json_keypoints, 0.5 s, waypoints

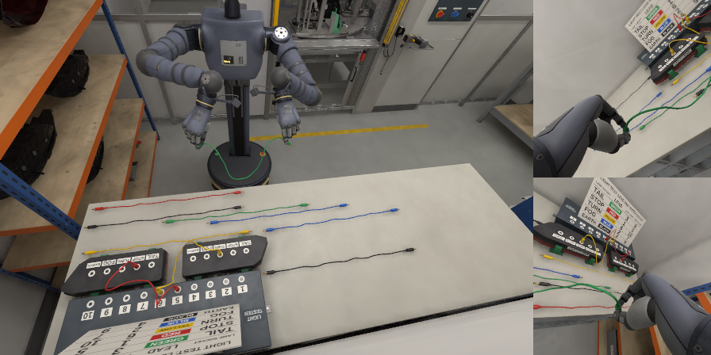R 669 -113 274, 1 -15 -99, 92 -39 7, 1, tips 14 35 125, 16 58 126, 7 45 64, -10 43 56, -22 42 52. L 639 206 274, 14 16 -98, -98 -10 -16, 1, tips 14 -35 124, 16 -58 126, 6 -45 63, -10 -43 57, -22 -42 51. Base. Camera 1304 56 908, -60 8 -79, 6 100 6
{"right": {"points": [668.1, -94.8, 392.7, 659.6, -109.2, 273.4, 679.0, -117.4, 274.8], "thumb": [14.0, 35.0, 124.9], "index": [15.9, 57.6, 126.2], "middle": [6.6, 44.7, 63.7], "ring": [-9.7, 43.0, 56.1], "little": [-22.1, 41.7, 51.6]}, "left": {"points": [622.1, 186.9, 390.7, 629.0, 205.1, 271.8, 650.0, 207.2, 275.3], "thumb": [13.9, -35.1, 124.5], "index": [15.7, -57.9, 126.4], "middle": [6.4, -45.1, 63.3], "ring": [-9.8, -43.2, 56.7], "little": [-22.1, -42.1, 51.5]}, "base": [0.0, 0.0, 0.000]}

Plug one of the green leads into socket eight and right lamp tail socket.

{"right": {"points": [669.8, -91.0, 391.2, 661.6, -105.9, 272.0, 680.0, -113.6, 273.4], "thumb": [15.8, 45.0, 122.0], "index": [17.0, 47.3, 123.3], "ring": [-9.8, 43.2, 55.9], "little": [-21.8, 41.7, 51.8]}, "left": {"points": [623.1, 190.1, 390.3, 630.6, 208.2, 271.5, 650.2, 210.1, 274.7], "thumb": [15.0, -44.6, 121.6], "index": [17.7, -47.6, 123.1], "middle": [6.4, -45.1, 63.5], "little": [-21.8, -42.1, 51.6]}, "base": [-22.6, 0.4, -0.060]}
